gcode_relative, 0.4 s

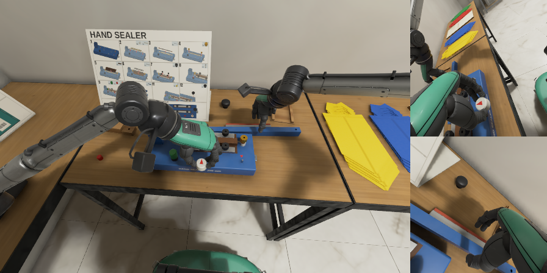R 572 -141 50, -14 -1 -99, 99 5 -14, 55, tips 15 12 124, 24 82 125, 7 82 125, -10 40 66, -22 40 59. L 367 37 111, -1 -1 -100, -21 98 -1, 20, tips 14 -28 124, 24 -64 125, 6 -64 125, -10 -43 56, -22 -41 51. Base. Head 4 43. Camera 151 7 494, 61 6 -79, 8 -100 -1

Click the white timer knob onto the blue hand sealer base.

T1 G91 G1 X0.0 Y0.0 Z0.0 A0.0 B0.0 C0.0 S55.6
T2 G91 G1 X33.1 Y-83.5 Z-0.8 A-0.1 B0.2 C0.7 S5.9
T2 M100 (thumb) 1.0 0.0 0.0
T2 M100 (ring) 0.4 -1.5 -0.4
